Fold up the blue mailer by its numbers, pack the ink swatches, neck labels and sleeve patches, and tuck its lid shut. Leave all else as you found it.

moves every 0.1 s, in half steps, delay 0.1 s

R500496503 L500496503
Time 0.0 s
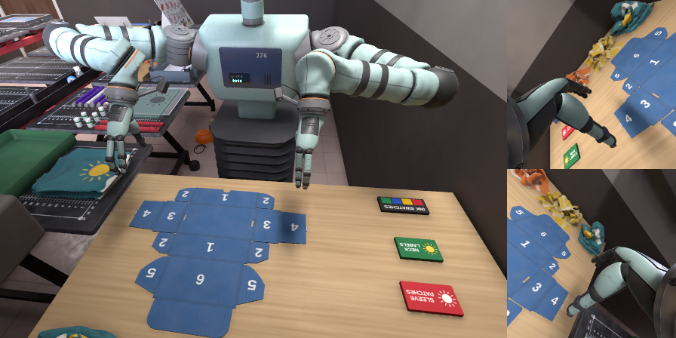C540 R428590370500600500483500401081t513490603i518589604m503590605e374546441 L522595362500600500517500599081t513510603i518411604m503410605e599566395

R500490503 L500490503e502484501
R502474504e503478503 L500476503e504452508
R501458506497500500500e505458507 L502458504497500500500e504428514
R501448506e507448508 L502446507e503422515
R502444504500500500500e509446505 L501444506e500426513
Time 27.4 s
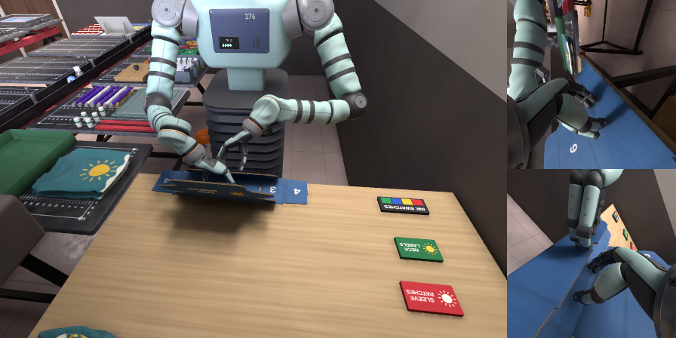C540 R469637391499599486599499484049t513508605i518570605m503570605e414606461 L480629405493572431599497487032t513483604i518438606m503439605e576603448

L508494545490498500500m501500501
L506504546492498501500
L506510546493500502500i500499500m501499501
Rt503498500 L519508531505498504500t500506500i500494500m500493500
L541500510522492505500t500511500i500488500m500488500
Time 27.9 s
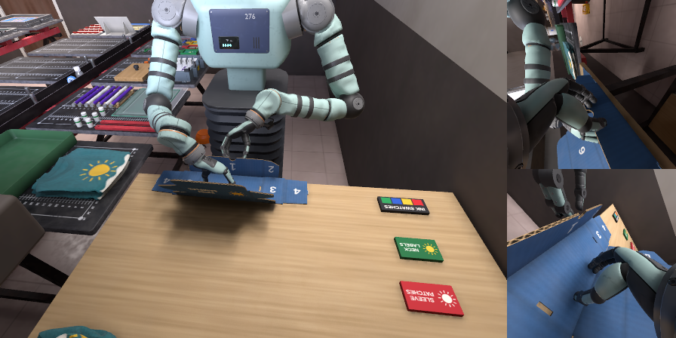C540 R469637391499599486599499484049t513509604i518570605m503570605e414606461 L482628417492566425599497487033t513483604i518438606m504438606e578608459

Rt503497500i501504501 L555494495532488505500t500516500i500484500m499485500
L557494492535488505500t500518500i500483500m499483500
L557494492535486505500t500517498i500486499m500483499
L555494493533486506500t500511498i500490498
L552496493533486506500
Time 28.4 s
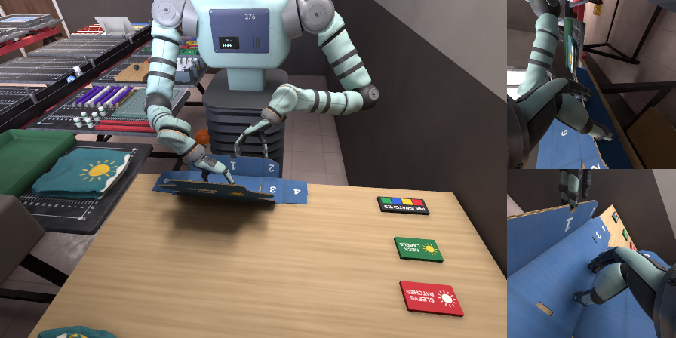C540 R469637391500599486599498484050t513508604i518570606m503570605e414606461 L496628418495583445600505498076t513505605i518416606m503416606e590601460

Rt502497501 L549498493532486508500m500497500
Ri501505500 L541500494531486509500m499498500
L531502497531484512500m499499500
L524506499530482514500
L518508499528482513500m499501500
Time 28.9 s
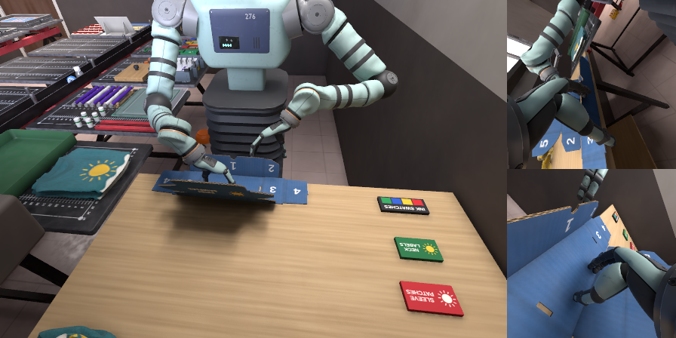C540 R469637391499599486599499484050t513508605i518570606m503570605e414606461 L508629418492596472598512514081t513510603i518411604m504409605e601591460

L516508500528482513500
Ri501506500 L514508501529482515500
L514510501527480514500m499501500
Rt502497500 L513508500527480514500
L513506500527482514500
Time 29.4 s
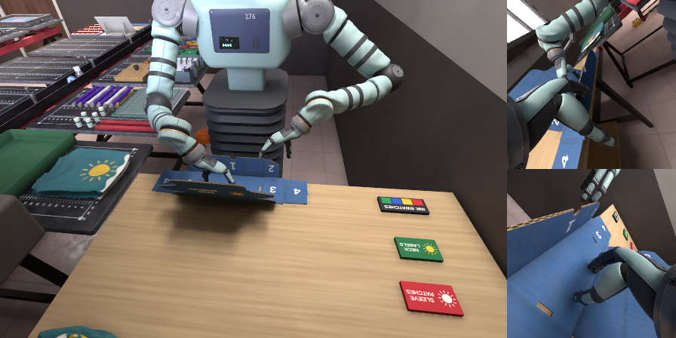C540 R469637391499599486599499484050t513508605i518570606m503570605e414606461 L513632419482598496591518536081t513510603i518411604m503410605e606588463

Rt502497499i501507499 L512508502527482514500
L512508502529480515500m500501501
L512506502529480515500
L512504502527482514500e505502517
L512504502527482514500
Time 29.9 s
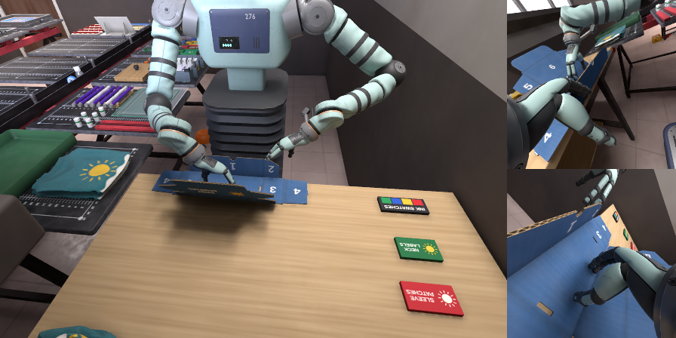C540 R469637391499599486599499484050t513508604i518570605m503570605e414606461 L516634420466592518580519557081t513510603i518411604m503411606e608586466

Ri501506501 L509506502529482515500
Rt502498501 L510506500527482514500m500499499
L512504502527480514500
L512502502527480514500
L510504500527482514500
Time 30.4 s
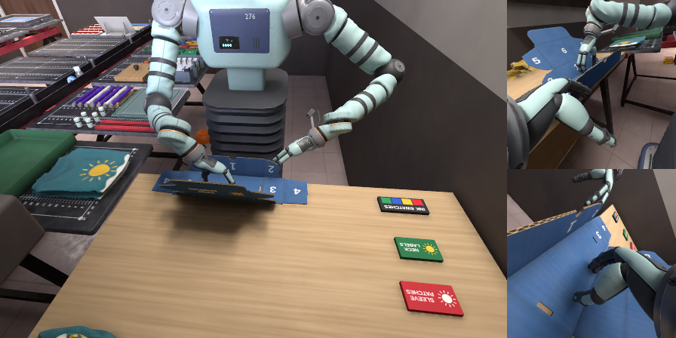C540 R469637391499599486599499484050t513508604i518570605m503570605e414606461 L519635421449579533566512574081t513510603i518411604m503411605e609586471

Ri501507500 L510504500529482515500
L507502501524484514500
L504500501518488509500
L503498500511492506500
hold
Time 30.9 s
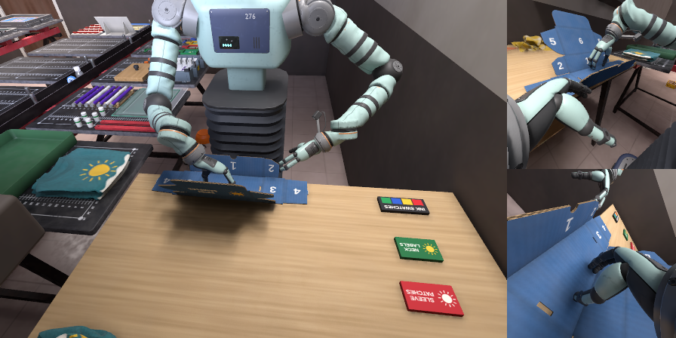C540 R469637391499599486599499484050t513508604i518570605m503570605e414606461 L521636422434563540553501585081t513510603i518411604m503410605e610588474

hold
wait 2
L498500499
Ri501508500
Rt501497500
L498498499
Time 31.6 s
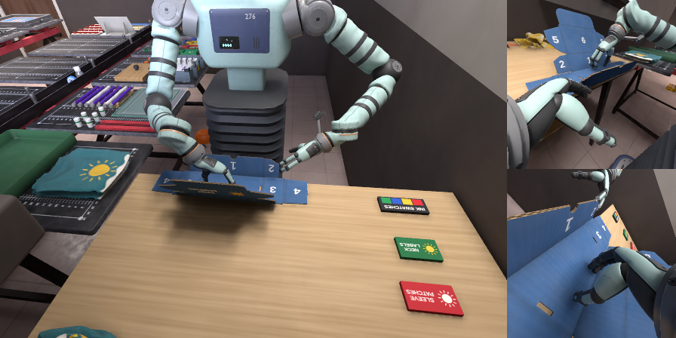C540 R469637391499599486599499484050t513508604i518570605m503570605e414606461 L521636422432562540551500586081t513510603i518411604m503410605e609588475

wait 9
Rt501497501
hold
Ri501508500
Rt501496500
Rt501505500i500497500m500498500
Rt501515498i500491499m500495499
Rt502524496i500484499m500492499
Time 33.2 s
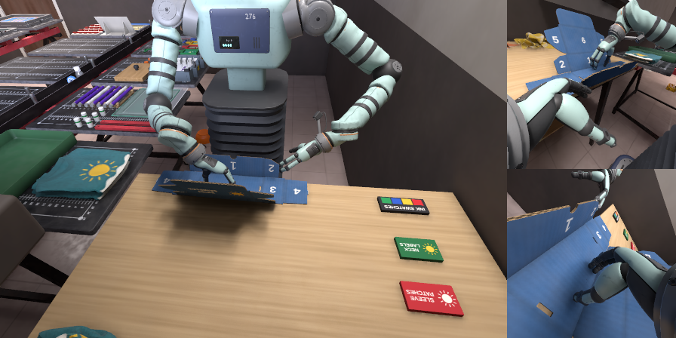C540 R469637391499599486599499484051t512508605i518572605m503570605e414606461 L521636422432562540551500586081t513510603i518411604m503410605e609588475

Rt502521497i500485499m500495499
Rt502511498i500489499m500499500
Rt499489502i500497500m500502501
Rt499481502i501502500m500507501
Rt499482502i501503501
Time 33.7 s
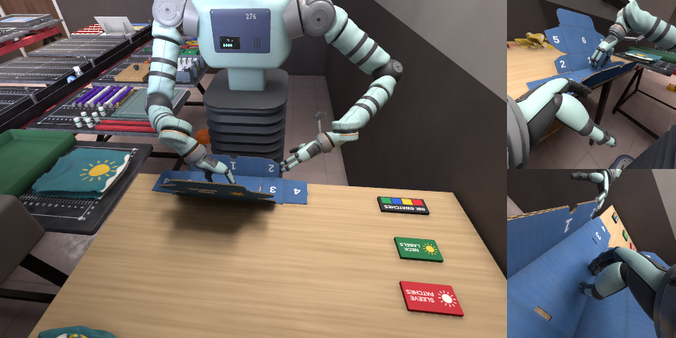C540 R470637391500599486599498484029t513525603i517568605m503564605e414606462 L521636422432562540551500586081t513510603i518411604m503410605e610588475

Rt500480501i501503501
Rt500480501
Rt501481500
Rt501485500
Rt502488499
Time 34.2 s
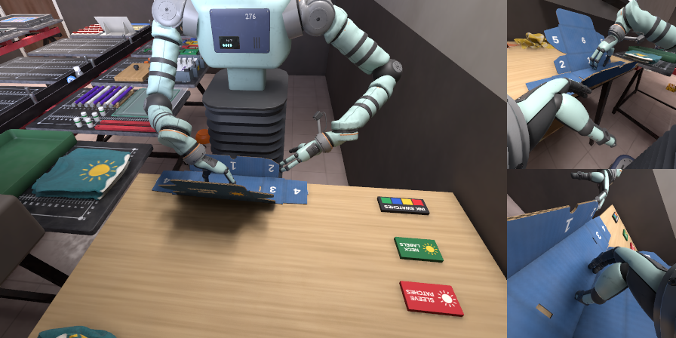C540 R470637391499599486599498484049t511508604i517570605m503570605e414606461 L521636422432562540551500586081t513510603i518411604m503410605e609588475

Rt502494500i501502501
Rt501499500
Rt501502500 Le494510508
Rt501505500 Le483532525
Rt500507501 Le473546537
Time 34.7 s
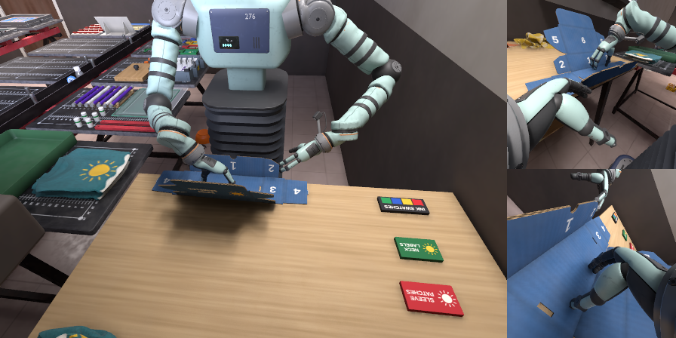C540 R469637391500599486599497484060t513498604i517571606m503570605e414606462 L521636422432562540551500586081t513510603i518411604m503410605e609589476

Rt500507501 Le465552541
Rt500509501i502500500 Le462548538
Rt500510500
Rt500511500
Rt500511500
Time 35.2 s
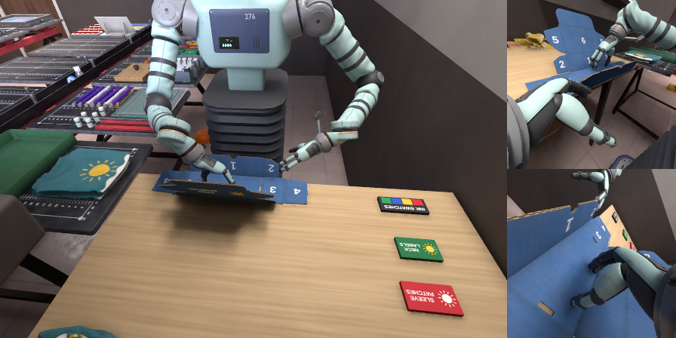C540 R469637391500599486599498484057t513501604i518572605m503570605e414606461 L521636422432562540551500586081t513510603i518411604m503410605e601600485

Rt501511500i501498500
hold
Rt501511500
Ri501498500
Rt501510500
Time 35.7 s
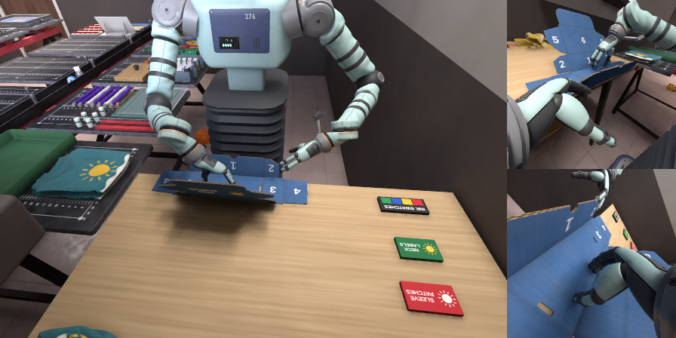C540 R469637391499599486599499484052t512507604i518572605m503570605e414606461 L521636422432562540551500586081t513510603i518411604m503410605e601600485

Ri501497501 L498500496
L492502488e488510493
L485502480
Rt501505500 L487492469
Ri501497500 L490484461
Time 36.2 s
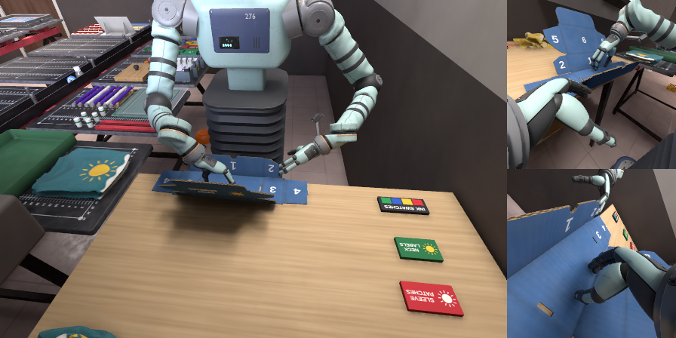C540 R469637391499599486599499484047t512512604i518571606m503570605e414606461 L519636419432562540551500586081t513510603i518411604m503411605e599601483

Rt501502500 L488484464
Ri501497500 L482486468
Rt501500500 L474486474
Rt501499500 L468486479i500497499
L462490487
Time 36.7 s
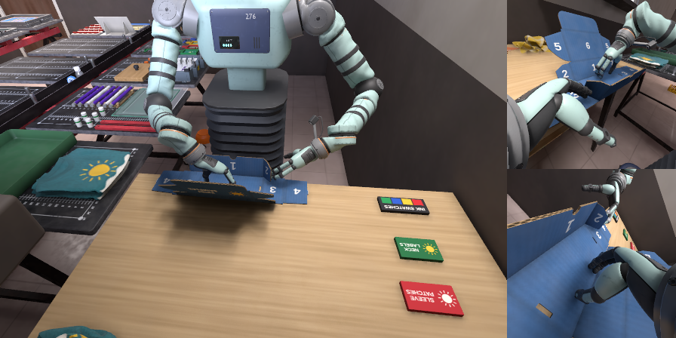C540 R470637391499599486599499484046t513512604i518570605m503570605e414606461 L515633410432562541551500586081t513510603i517414605m503410605e597602473

Rt501498500 L458494495i501496499
Rt501497501 L458496505i501496499
L460500514
Rt501496501 L466506524
Rt501495501 L472508526
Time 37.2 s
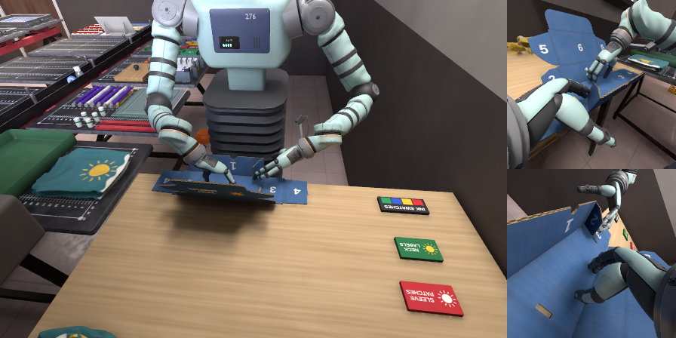C540 R470637391499599486599499484046t513512604i518570605m503570605e414606461 L504632411432562540551500586081t513510603i518409603m503410605e592604469

L482504516i501501500
Rt501494500 L496498502
Rt501493500i501499500 L517492483i500502500
L534488471
Rt501492500i501500501 L544492477e517486498
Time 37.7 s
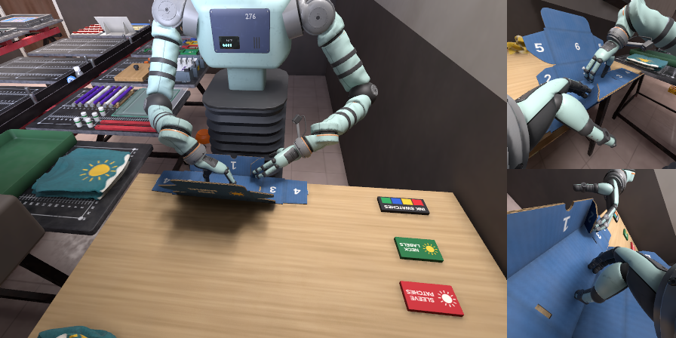C540 R470637391499599486599499484046t513511605i518570605m503570605e414606461 L504632411432562540551500586081t513510603i518410603m503410605e592605470

L553498481e518488507
Rt501491500 L562506465i500500501e514486496
L563510440e504488473
L545510421501502498500e486492448
Ri501500500 L523508408501504498500
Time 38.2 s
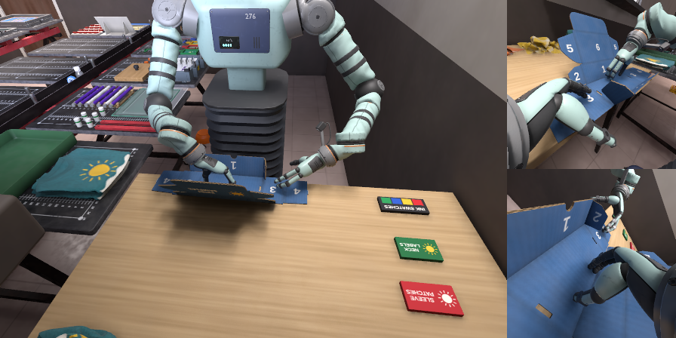C540 R470637391499599486599498484050t513507605i518570606m503570605e414606461 L521634400432561541552500586081t513510603i518410604m503410605e595601468

Ri501501500 L500504400498504499500
L483506409498504499500
Rt501497500 L459510459
L444510509
Rt500499500i500501500 L467498532
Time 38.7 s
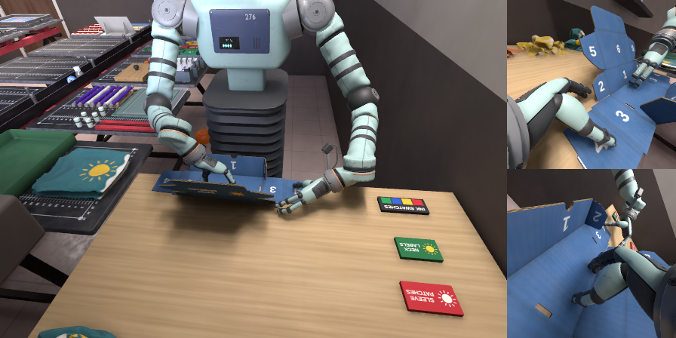C540 R470637391499599486599498484053t514505605i518570605m503570605e414606461 L517636381434561544555500584081t513510603i518411604m503410605e583599449

L494486539
Rt500501500 L500480538
L492480535
Rt500502500 L484482533
Rt500503500 L473484530
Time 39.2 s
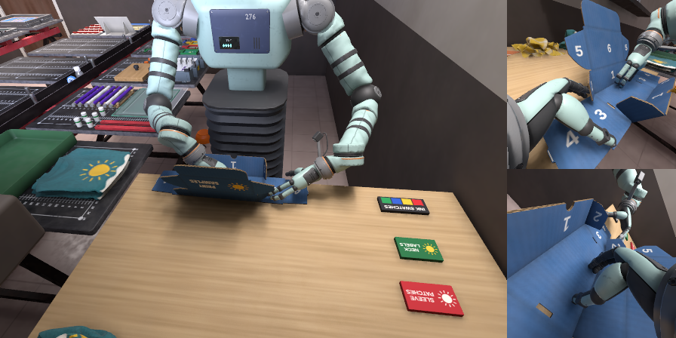C540 R469637391499599486599499484054t513504604i518571605m503570605e414606461 L514633391434562543554500584081t513510603i517410604m503410605e588601455

L466486524
Rt500504500 L459490516500500500500i501502501
L454498509500496500500
Rt500505500 L455504502500490500500
L460506496500488500500
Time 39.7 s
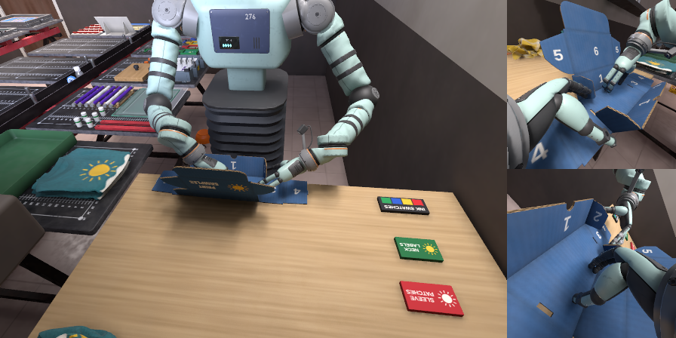C540 R469637391499599486599499484053t513505604i518571605m503570605e414606461 L503631396433562541552500585081t513510603i518412604m503410605e587602457

Rt500506501i501499501 L467506494500490500500
L481504492
Rt500507501 L497500497500500500500i500499500
L522494505500508500500
L542490508500514500500
